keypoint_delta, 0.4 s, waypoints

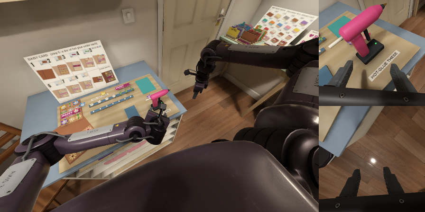R 232 524 458, 0 100 0, 33 0 94, 44. L -8 508 311, 3 59 81, 92 30 -26, 72. Base. Head -23 55. Camera 600, 0 82 57, 100 0 0

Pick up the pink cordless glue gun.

R500500500 L541502523446475538435503462
